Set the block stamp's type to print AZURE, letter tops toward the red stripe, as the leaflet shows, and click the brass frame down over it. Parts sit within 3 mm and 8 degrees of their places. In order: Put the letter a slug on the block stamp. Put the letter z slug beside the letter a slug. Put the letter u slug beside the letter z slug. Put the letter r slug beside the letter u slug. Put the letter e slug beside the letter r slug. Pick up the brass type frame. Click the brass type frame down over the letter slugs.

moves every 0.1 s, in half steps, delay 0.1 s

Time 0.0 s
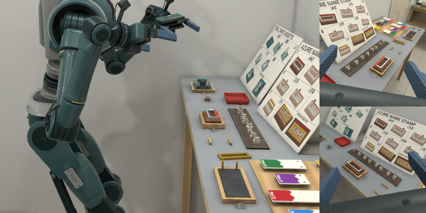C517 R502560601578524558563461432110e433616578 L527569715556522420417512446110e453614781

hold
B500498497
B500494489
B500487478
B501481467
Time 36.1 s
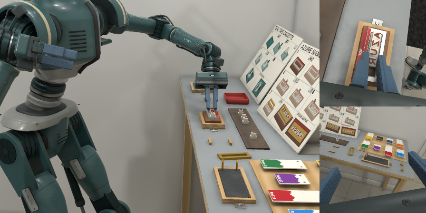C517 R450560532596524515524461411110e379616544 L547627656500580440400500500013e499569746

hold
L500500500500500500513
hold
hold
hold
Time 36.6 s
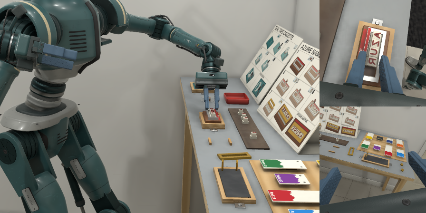C517 R450560532596524515524461411110e379616544 L547627656500580440400500500026e499569746

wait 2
L502490499500498500500
L506480498500492500500
L512466496500476500500
L518460494501458502500
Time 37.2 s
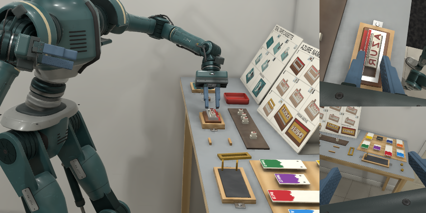C517 R450560532596524515524461411110e379616544 L548625656501580440400500498026e499568746

L525464494501440502500
L531472492500428500500
L534478492500422500500
L536482491500420500500e523512478
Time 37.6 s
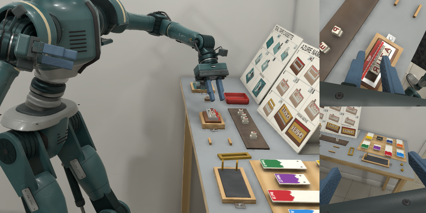C517 R450560532596524515524461411110e379616544 L553618655524580446409500460026e498565747

L540488493500418500500e535520464
L540492493500416500500
L539496496500416500500
L539498496502416499500
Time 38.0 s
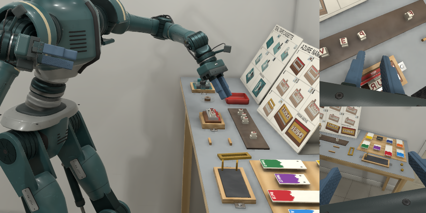C517 R450560532596524515524461411110e379616544 L562615653552581472452500412026e507572737

L538502497502418499500
L533504498500418500500
L530508500500418500500
L527510500502416499500e543506406
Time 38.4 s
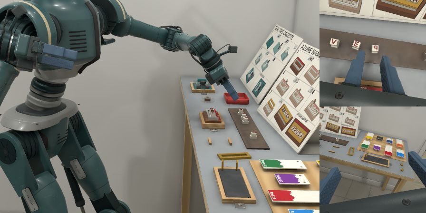C517 R450560532596524515524461411110e379616544 L569615652559581506508501400026e517580719

L526516501502418499500e544476411
L522516503500418500500e541458415
L516516505500418500500e534454418
L512516506500418500500e527456418
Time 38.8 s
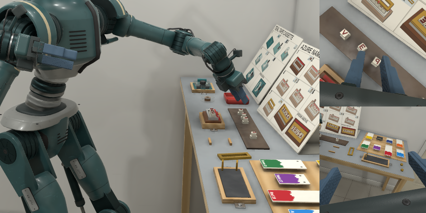C517 R450560532596524515524461411110e379616544 L574618653546580539563502422026e525573701

L508518507502422499500e519462421
L504518509502426499500e512470429
L503514510500442500500e507484445
L502510509500462500500
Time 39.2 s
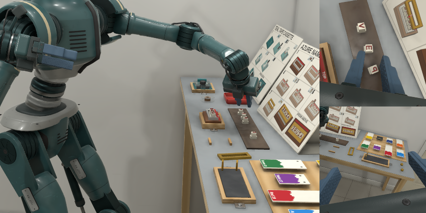C517 R450560532596524515524461411110e379616544 L575621654520579558594501466026e528567687

L501508504500482500500
L500504500500494500500
L500500500
hold
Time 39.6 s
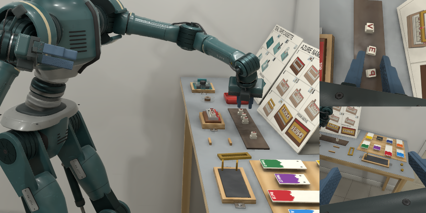C517 R450560532596524515524461411110e379616544 L575623655512579560598502478026e528568684

hold
L501506504
L503514510
L504524519
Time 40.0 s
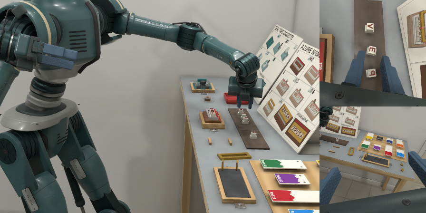C517 R450560532596524515524461411110e379616544 L575623656512579560598502478026e528568685

L505530524
L505532524
L504526519
L503520515
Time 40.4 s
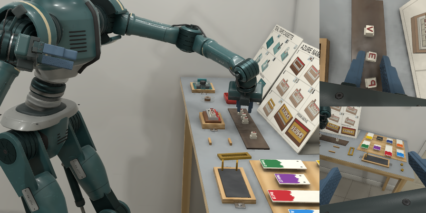C517 R450560532596524515524461411110e379616544 L577629660512579560598502478026e527571688

L503514510
hold
hold
hold
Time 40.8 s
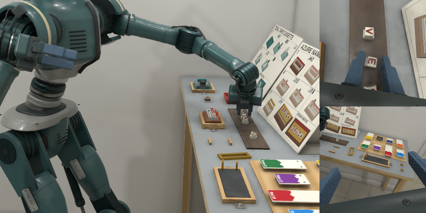C517 R450560532596524515524461411110e379616544 L577632662512579560598502478026e527571688

L500500500500500500483
hold
hold
hold
